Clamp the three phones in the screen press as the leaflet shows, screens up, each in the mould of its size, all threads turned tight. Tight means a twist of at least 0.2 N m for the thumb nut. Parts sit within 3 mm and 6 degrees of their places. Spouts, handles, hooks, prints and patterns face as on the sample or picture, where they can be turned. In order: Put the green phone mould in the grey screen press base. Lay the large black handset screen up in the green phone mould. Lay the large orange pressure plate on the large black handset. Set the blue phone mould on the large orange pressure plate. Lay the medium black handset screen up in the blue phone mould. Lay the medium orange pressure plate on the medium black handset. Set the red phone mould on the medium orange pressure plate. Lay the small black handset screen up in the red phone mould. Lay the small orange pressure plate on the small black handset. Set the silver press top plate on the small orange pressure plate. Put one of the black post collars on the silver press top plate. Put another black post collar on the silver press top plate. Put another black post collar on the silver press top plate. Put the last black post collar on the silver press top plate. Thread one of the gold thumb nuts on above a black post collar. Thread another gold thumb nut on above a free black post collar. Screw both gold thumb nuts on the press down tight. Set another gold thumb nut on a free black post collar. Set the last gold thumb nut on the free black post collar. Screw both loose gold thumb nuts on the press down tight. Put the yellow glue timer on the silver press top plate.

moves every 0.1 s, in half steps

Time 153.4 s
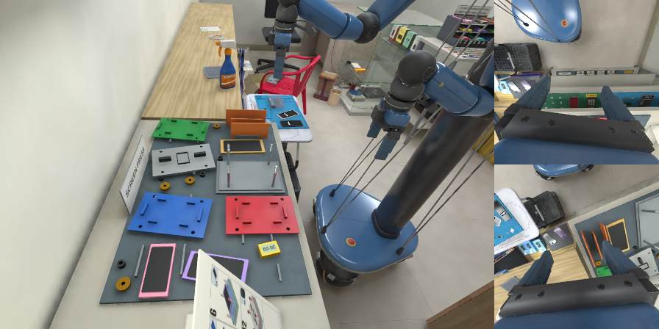C542 R532588472500600500486500401094e604554494 L600608396500600500486500401094e674574411

hold
B502502501
B506506503
B513512505
B519519508
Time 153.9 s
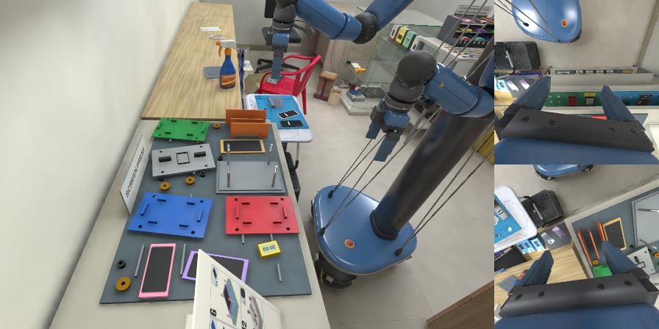C542 R528587468500600500487500401094e601554492 L597607393499600500487500401094e672574409

B524524511
B528529512
B532532513
B534533515
B534533516
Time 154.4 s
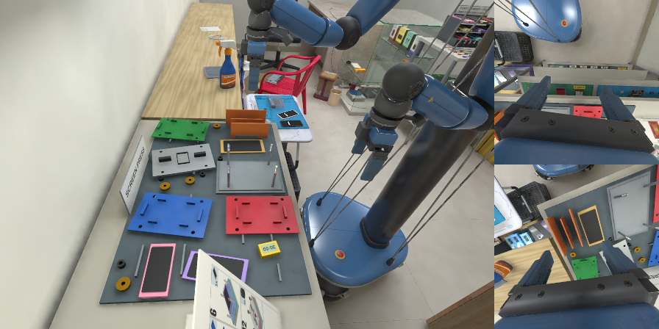C542 R508588444500600500493500400094e581554474 L580608373500600500493500400094e656574395

B533533515
B532532514
B529530513
B526526511
B522522509
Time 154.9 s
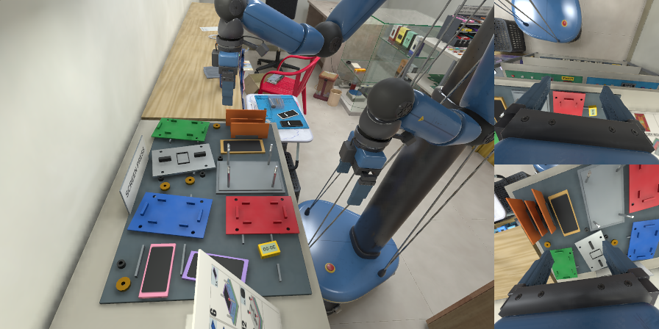C542 R490588421500600500498500400094e561554454 L566608354500600500498500400094e640574379

B517516507
B510510505
hold
B501501501
hold
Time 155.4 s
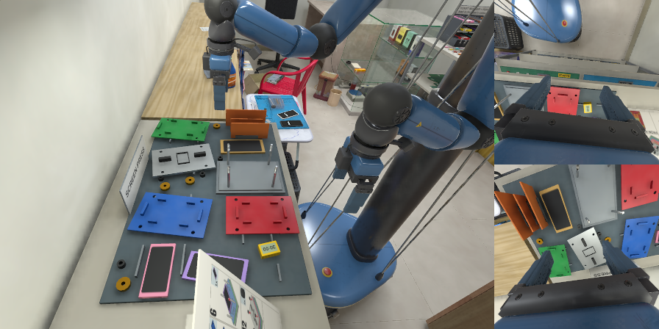C542 R487588416500600500499500400094e556553448 L563608350500600500499500400094e635574374

B502502501
B503503501
B504504501
B504504501
B505505502
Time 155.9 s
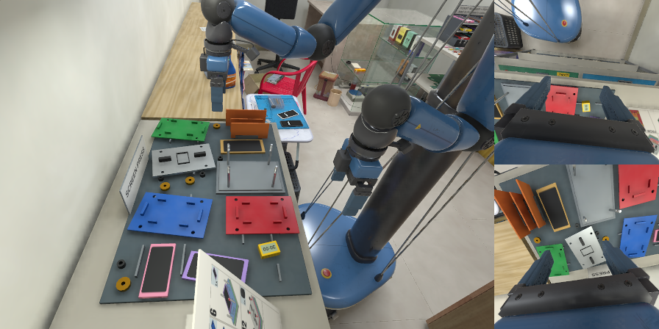C542 R484588413500600500499500400094e554554446 L562608347500600500499500400094e634574373

B505505502
B505505502
B505505503
B506506503
B507507503
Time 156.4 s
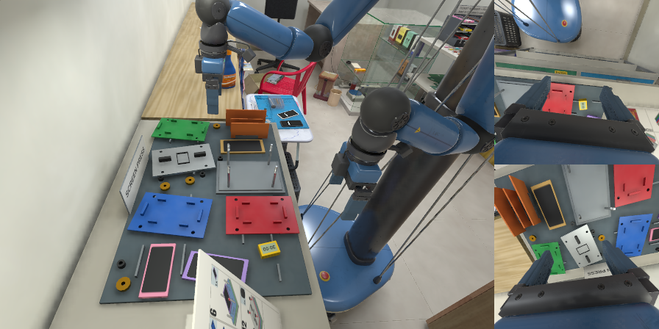C542 R482588409500600500500500400094e551554442 L560608344500600500500500400094e631574370

B508507503
B507507503
B507507503
B507507503
B508507504
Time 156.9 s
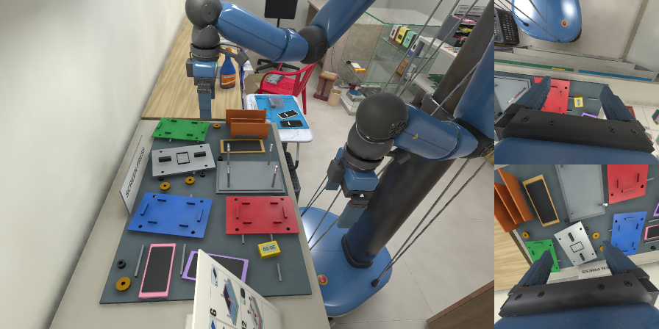C542 R478588403500600500501500400094e546554437 L556608339500600500502500400094e628574366

B507508504
B507508503
B507507502
B507506503
B507506503
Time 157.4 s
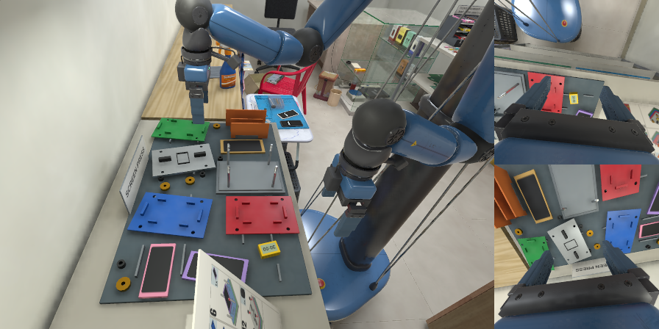C542 R474588398500600500503500400094e542554432 L553608334500600500503500400094e624574362

B506506503
B505505502
B505505502
B505504502
B504504502
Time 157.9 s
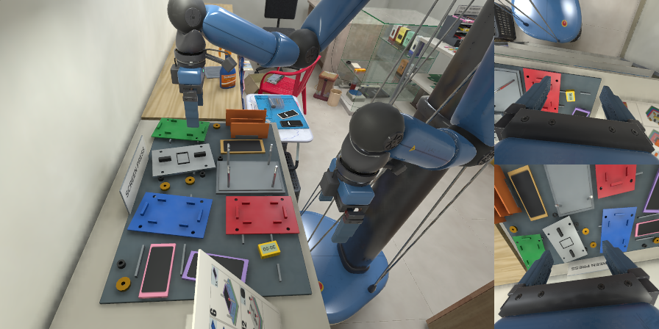C542 R471588393500600500504500400094e539554429 L551608331500600500504500400094e622574359

B503503501
B502503501
B502502501
hold
hold
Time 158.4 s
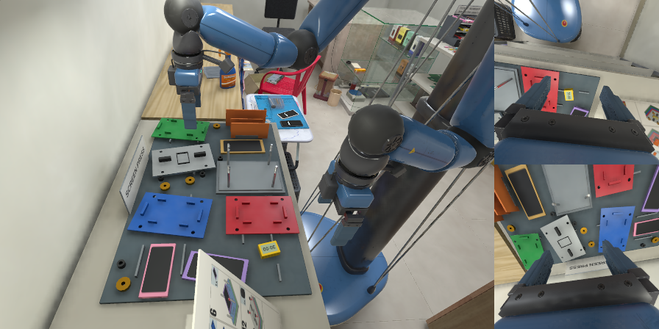C542 R470588392500600500504500400094e538554427 L550608329500600500504500400094e621574357

hold
hold
B501501501
B502502501
B502502501
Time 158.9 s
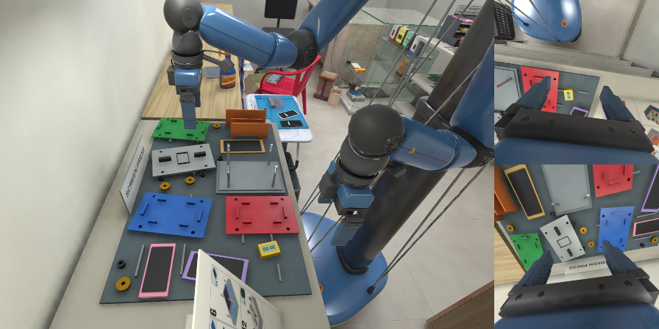C542 R470588391500600500504500400094e537554426 L550608329500600500504500400094e621574357

B502502501
R500500500 B503503501
B503503501
B503503501
B503503502
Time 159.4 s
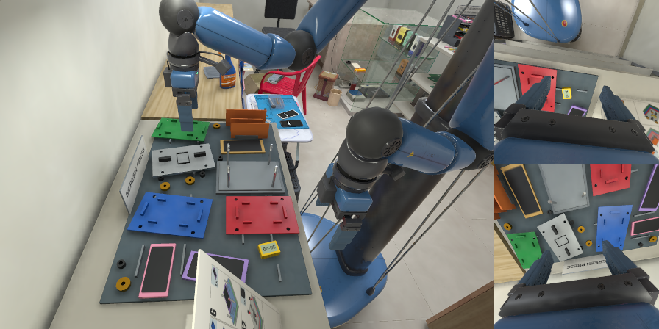C542 R468588389500600500505500400094e536554425 L549608327500600500505500400094e619574356

B504504502
B504504501
B504503501
B504503502
B503504502
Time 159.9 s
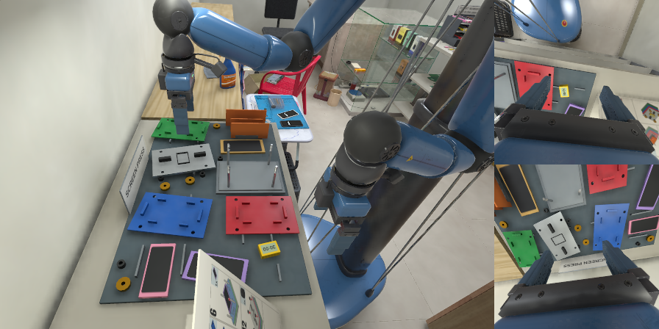C542 R466588386500600500505500400094e533554422 L547608324500600500505500400094e618574354

B503504501
B503503501
B504503502
B503503502
B503503501
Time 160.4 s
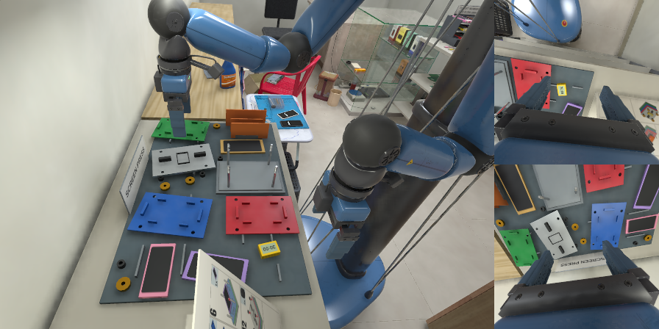C542 R465588383500600500506500400094e532554420 L546608322500600500506500400094e616574352

B503502501
B503502501
hold
B501502501
hold
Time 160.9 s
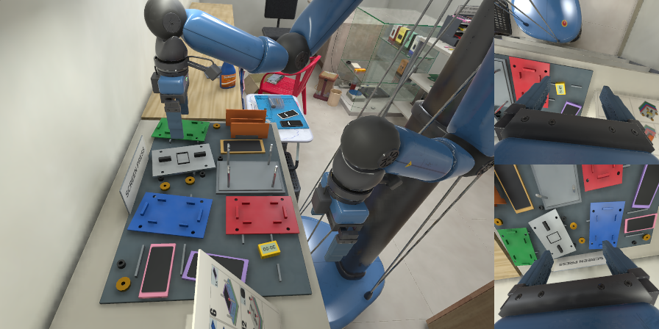C542 R464588382500600500506500400094e531554418 L545608321500600500506500400094e615574351

hold
hold
hold
hold
R497514525
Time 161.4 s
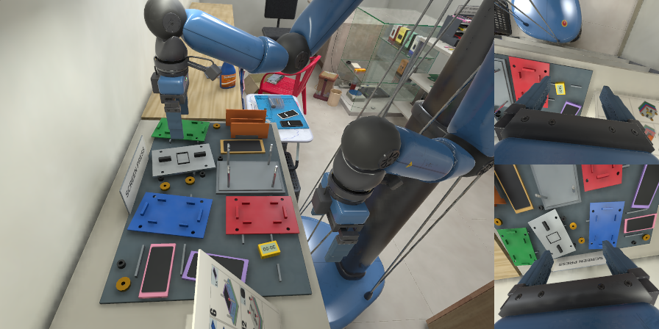C542 R464588382500600500506500400094e530554418 L545608321500600500506500400094e615574350

R494530553500502500500
R494540573500504500500
R492548585500504500500
R489552590500506500500
R489552592
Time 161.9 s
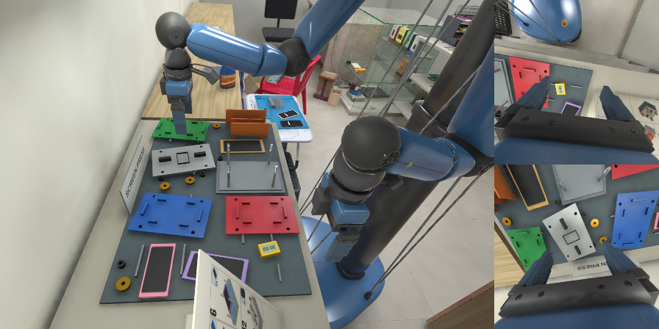C542 R461601404500600500502500400094e534560429 L545608321500600500506500400094e615574350

R491550591500504500500
R492550590500504500500
R489550590502504501500
R489550590502506501500
R492552590
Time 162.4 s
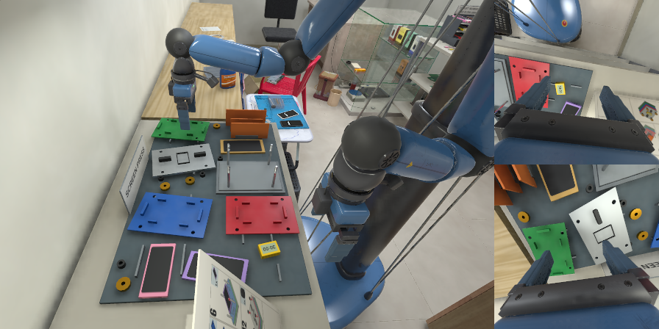C542 R459615430500600500498500400094e537564440 L545608321500600500506500400094e615574350

R490550589500504500500
R489548586500506500500
R491546578
R494548555502502501500
R497546530
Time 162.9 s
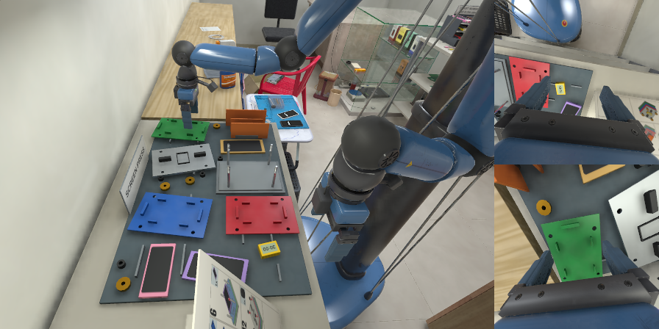C542 R456629449501600500495500400094e536563448 L545608321500600500506500400094e615574350

R498530513
R501510503
hold
R501500498
R500500500
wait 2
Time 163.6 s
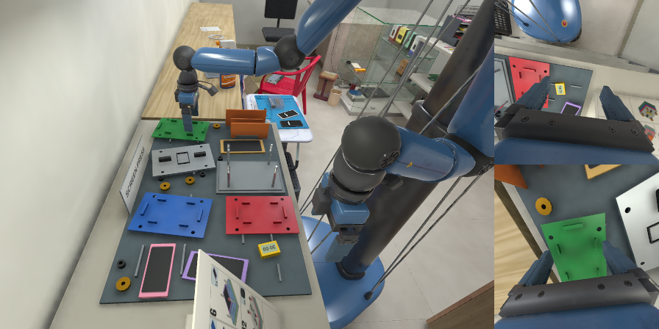C542 R456632450500600500495500400094e535563449 L545608321500600500506500400094e615574350

hold
R501512498499502502500
R501526498
R500526500
R499516502
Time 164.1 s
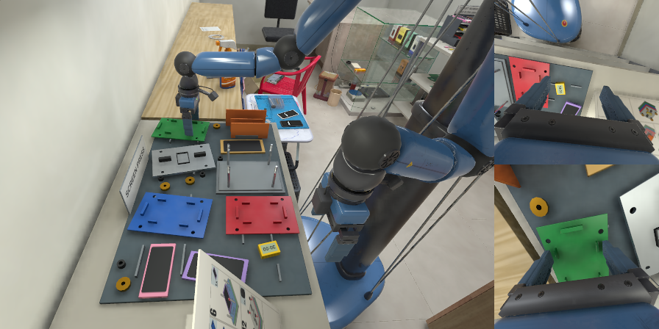C542 R456637450500600500494500400094e535563449 L545608321500600500506500400094e615574350

R500514500
R500514500
hold
hold
R500498500500500500480
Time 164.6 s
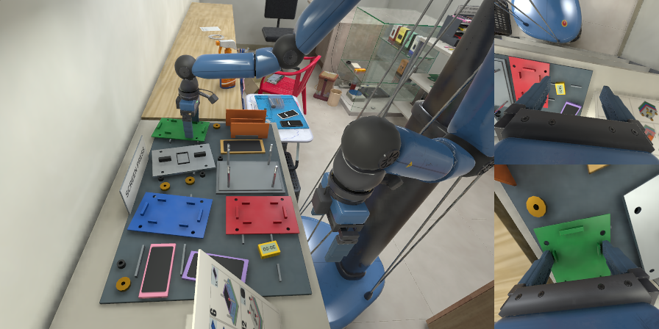C542 R456639450500600500494500400094e534563449 L545608321500600500506500400094e615574350

R500500500
hold
hold
hold
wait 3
R500486500
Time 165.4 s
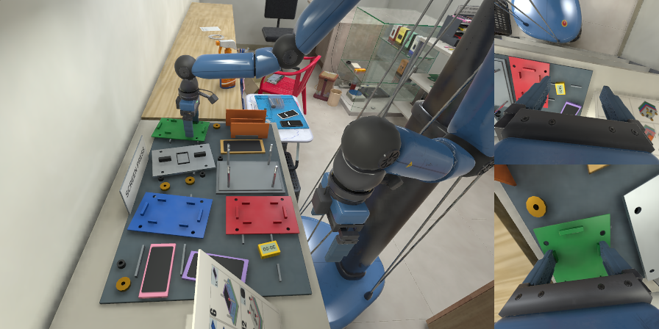C542 R456639450500600500494500400084e534562449 L545608321500600500506500400094e615574350

R501468498
R509446491
R523430480499498502500
R542430463500496500500
R558440448500496500500
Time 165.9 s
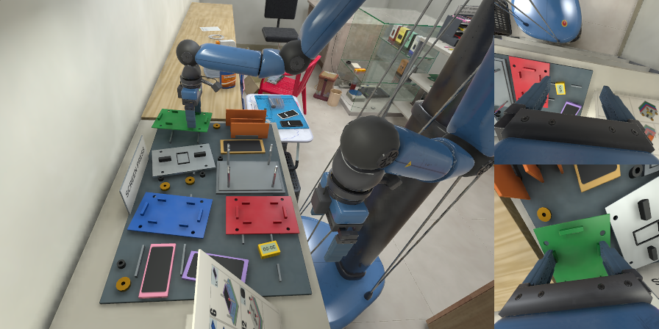C542 R461625446500600500495500400084e541567447 L545608321500600500506500400094e615574350

R569456440500496500500
R573468436500496500500
R577476433500496500500
R577482433500496500500
R577488433500494500500
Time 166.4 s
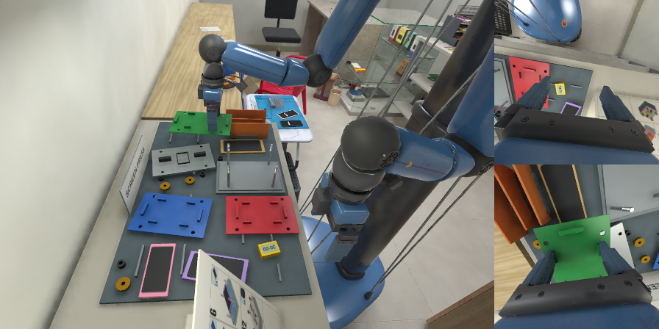C542 R481616428500600500499500400084e558574443 L545608321500600500506500400094e615574350

R578492431
R579494429498496499500
R578494431497496501500
R578494431499496502500
R578494431500496500500
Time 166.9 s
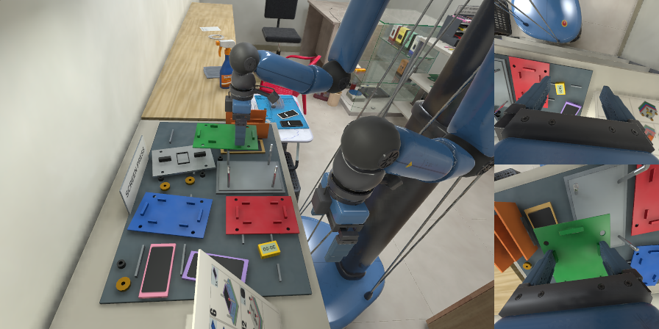C542 R503615409499600500503500400084e573577442 L545608321500600500506500400094e615574350

R577496433500496500500
R573496437500496500500
R556500449498496499500
R536506466
R517504484
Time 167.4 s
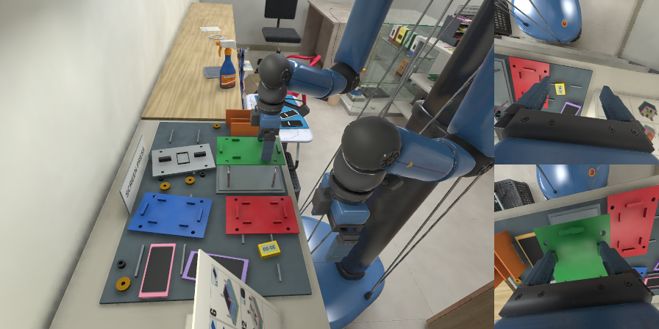C542 R519615395500600500506500400084e579578443 L545608321500600500506500400094e615574350

R504502495
hold
hold
hold
R501498498501500503500
hold
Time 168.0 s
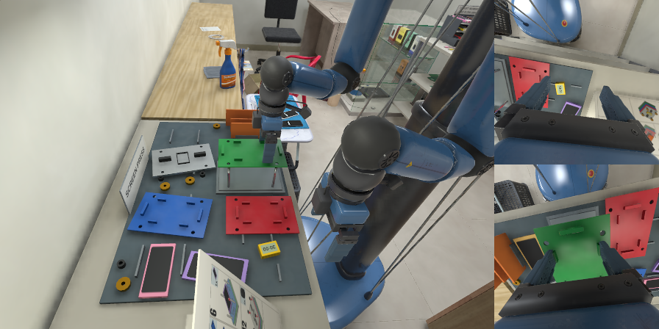C542 R520616394500600500506500400084e579578443 L545608321500600500506500400094e615574350

hold
hold
R502502501
R502506501
R502508501
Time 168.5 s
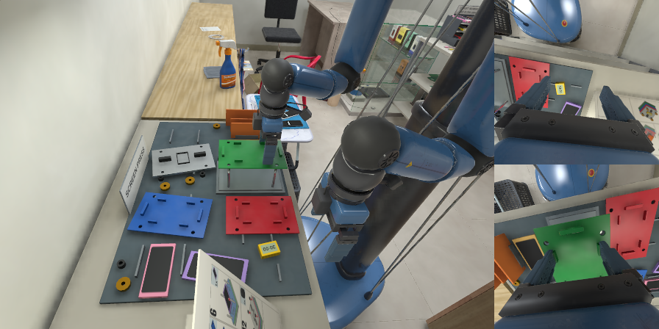C542 R520617394500600500506500400084e580578444 L545608321500600500506500400094e615574350

R502508501
R500506500
R500506500
hold
hold
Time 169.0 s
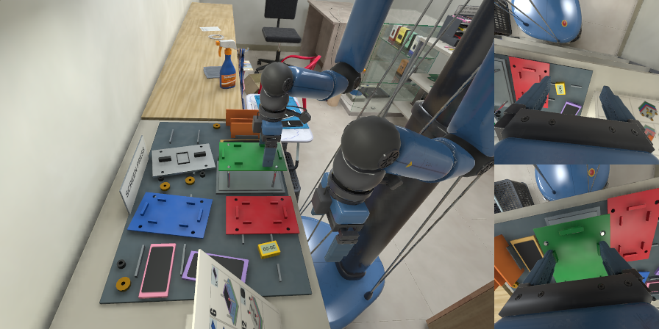C542 R520619394500600500506500400084e580578444 L545608321500600500506500400094e615574350

hold
hold
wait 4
R500518500
R501542498
R501554498
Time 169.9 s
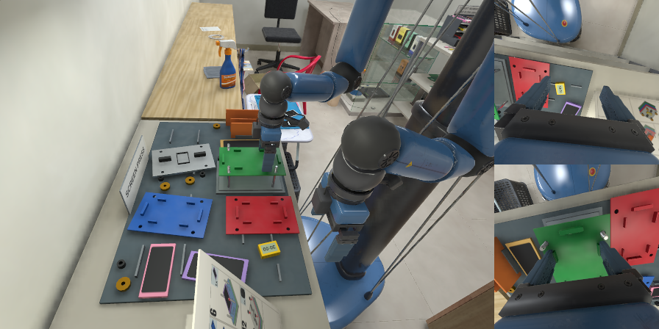C542 R520624394500600500506500400084e581578445 L545608321500600500506500400094e615574350

R498556499
R503574499
R497494496500500500500
hold
hold
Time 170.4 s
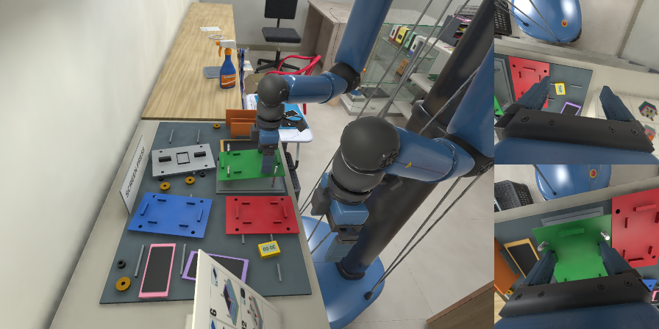C542 R520625394502600501507501400084e580578444 L545608321500600500506500400094e615574350

L502498501
hold
hold
R500494500498500504500
R500492500498500508500
